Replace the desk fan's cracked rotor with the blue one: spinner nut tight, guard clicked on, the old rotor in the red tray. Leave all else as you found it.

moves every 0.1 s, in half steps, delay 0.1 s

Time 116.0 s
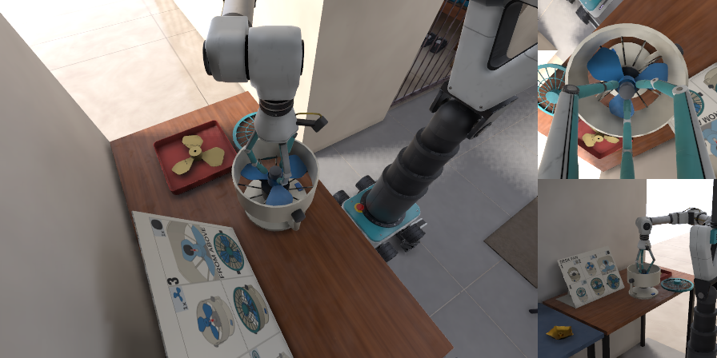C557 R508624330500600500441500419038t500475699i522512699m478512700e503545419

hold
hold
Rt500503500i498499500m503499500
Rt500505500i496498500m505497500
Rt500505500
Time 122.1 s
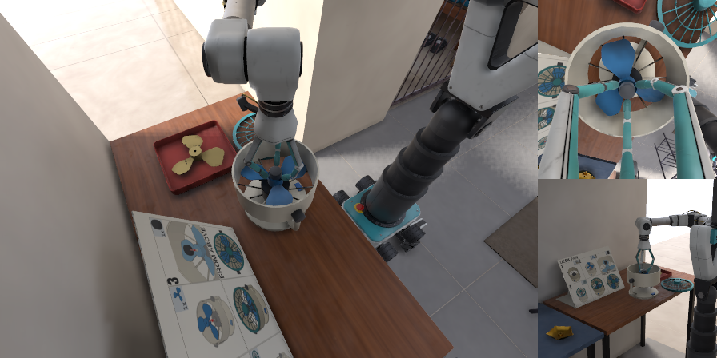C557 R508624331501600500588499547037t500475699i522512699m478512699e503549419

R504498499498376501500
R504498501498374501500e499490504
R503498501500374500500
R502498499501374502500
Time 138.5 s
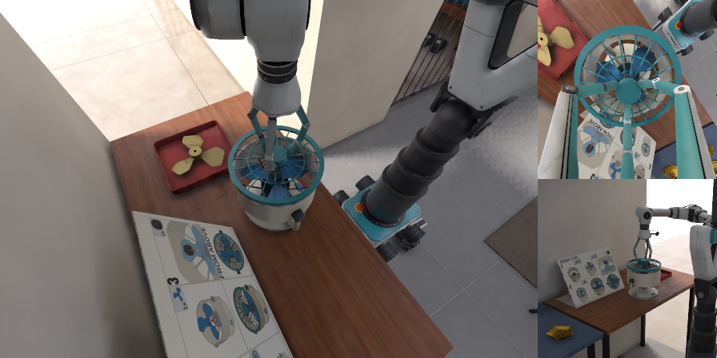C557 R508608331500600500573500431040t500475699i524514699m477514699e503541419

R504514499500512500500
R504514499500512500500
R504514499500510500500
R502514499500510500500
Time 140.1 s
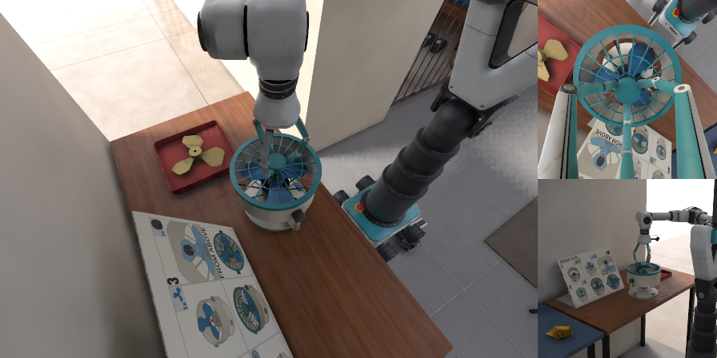C557 R508615331500600500561500421040t500474698i524512698m477513698e503544419

R504496499
R506494498
R506492498
hold
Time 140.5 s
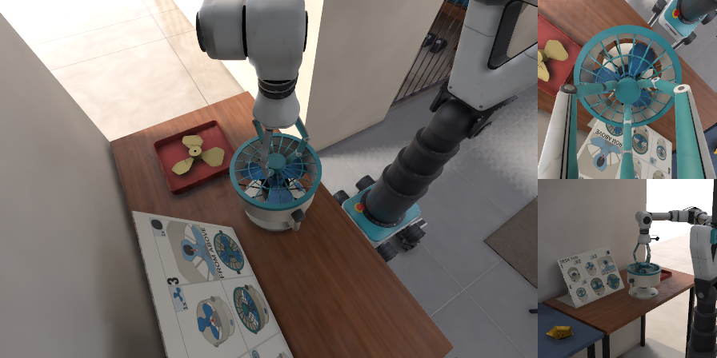C557 R508615331500600500561500421039t500474698i524512698m478513698e503544419

R506492498t500533488
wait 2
R506494498t500517495i479488493m521488493
R506496498t500501500i500500501m500500501
Rt500499500i501500500m499500500
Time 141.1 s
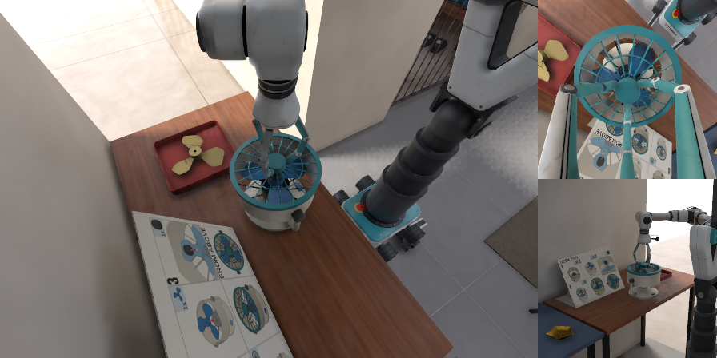C557 R508614331500600500561500421040t500473698i524512699m477513699e503544419

R504498499t500499500i501501500m499501500
R504496499t500499499i501501499m499501499
R504492499498500501500t500499500i502502500m499501500
R503482503488500502500t500491500i507505500m493505500
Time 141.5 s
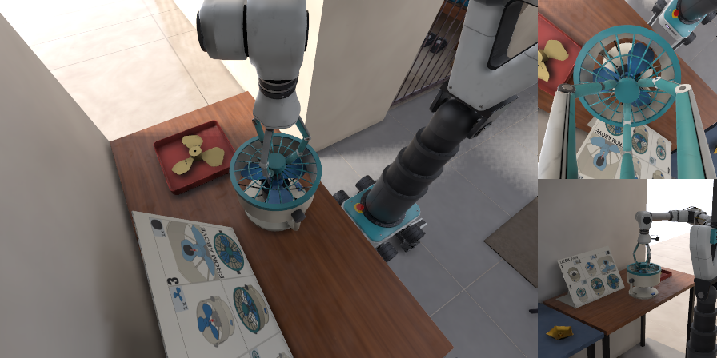C557 R508614330500600500561500421046t500470698i526514699m475514699e503544419

R505470507478500504500t500483501i512508501m487507501
R509454514470500505500t500481501i515509501m484509501
R518442519466500506500i511507500m488507500
R524438525466500506500i506504500
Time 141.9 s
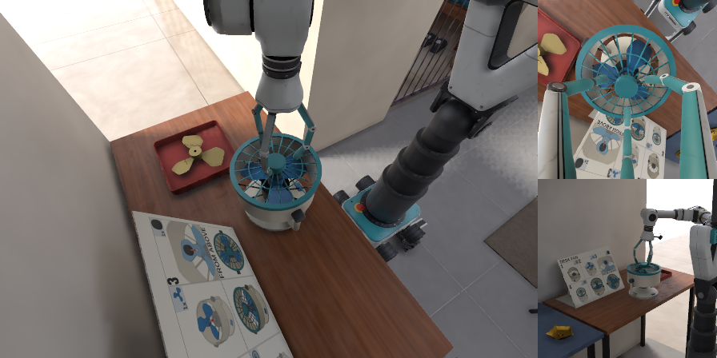C557 R509609331497599487561491422082t500451699i541523700m460523700e504543427

R532440531466500506500m497502500
R539444537468500505500
R542448540466500506500e550492614
R545450541463500505500
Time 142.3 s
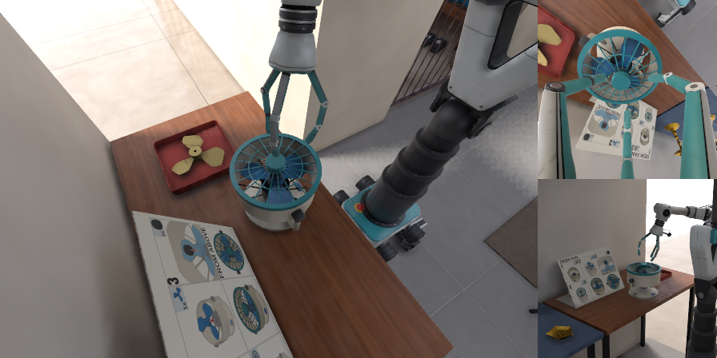C557 R513598335493594467562478425090t500449700i544525700m455526700e509542444

R545454541460500506500
R544458539463500505500
R538464535472500504500
R530470525484498502500
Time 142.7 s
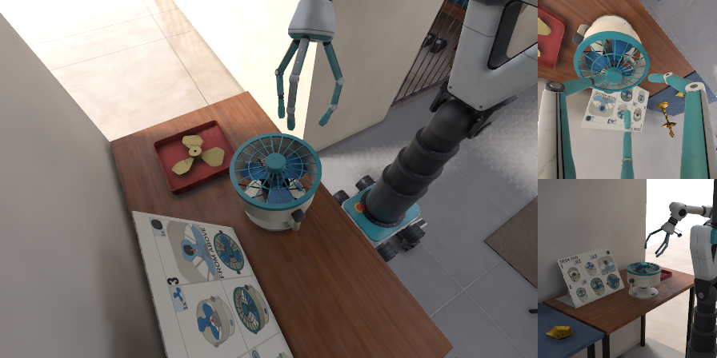C557 R521590341489584446563464431090t500449700i544525700m455526700e521541465

R523478515
R515486505
R507492502500500500500
hold
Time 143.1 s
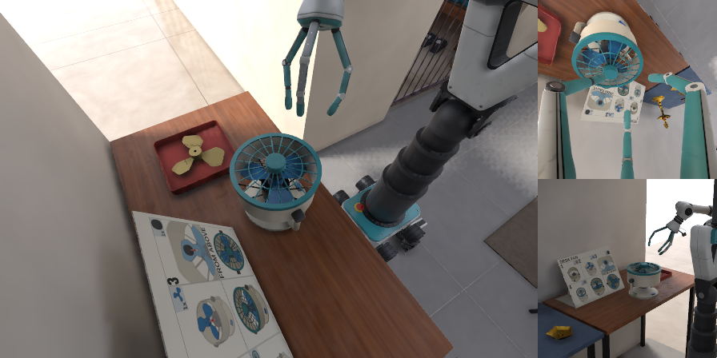C557 R524586344489581442564461433090t500449700i544525700m455526700e527541473

R504498499
hold
hold
hold
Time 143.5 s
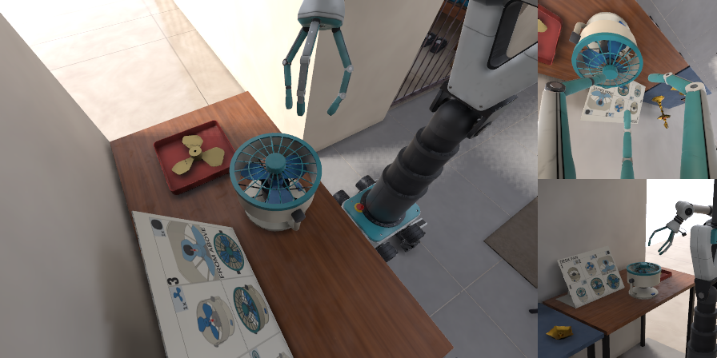C557 R524586344489581442563461433090t500449700i544525700m455526700e527541473

hold
hold
hold
hold
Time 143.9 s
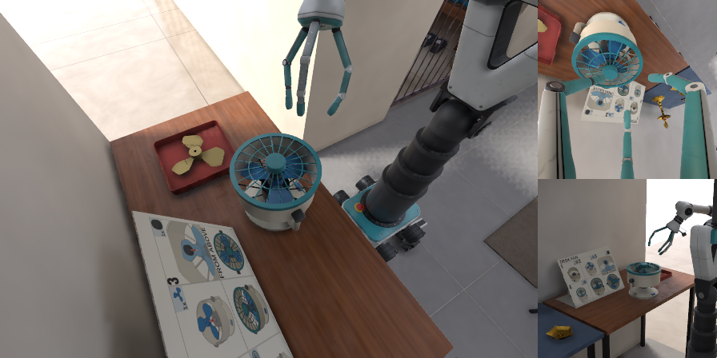C557 R524586344489581442563461433090t500449700i544525700m455526700e527541473

hold
hold
hold
hold
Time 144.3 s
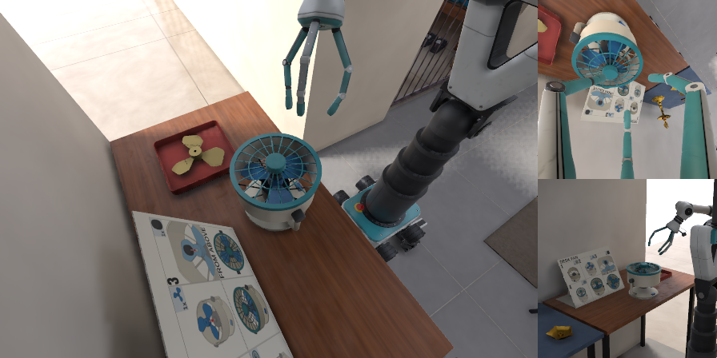C557 R524586344489581442563461433090t500449700i544525700m455526700e527541473

done
